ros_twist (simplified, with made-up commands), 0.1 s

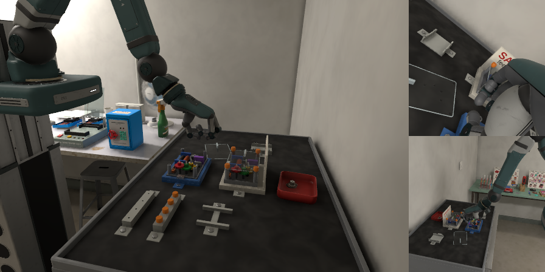R 556 4 59, 9 6 -99, 99 -11 8, 4, tips 18 33 106, 18 61 108, 6 43 74. Base. Camera 711 -655 315, -21 92 -33, 97 23 1

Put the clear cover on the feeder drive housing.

twist: {linear: {x: 0.051, y: 0.182, z: -0.007}, angular: {x: -0.15, y: -0.04, z: 0.57}}
gripper: {position: 0.004}
thumb: {thumb_x: 0.000, thumb_y: 0.000, thumb_z: 0.000}
index: {index_x: 0.000, index_y: 0.000, index_z: 0.000}
middle: {middle_x: 0.000, middle_y: 0.000, middle_z: 0.000}
cmd_vel: {linear: {x: 0.000, y: 0.000}, angular: {z: 0.00}}
